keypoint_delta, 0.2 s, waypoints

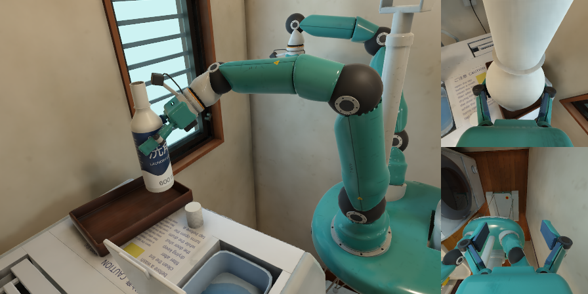R 264 316 1112, 0 100 0, 60 0 80, 96. L -207 265 603, -83 50 -26, -33 -5 94, 69. Camera 457, -4 44 90, 100 10 0

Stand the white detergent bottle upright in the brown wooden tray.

R500500500 L499541508503501492496499510
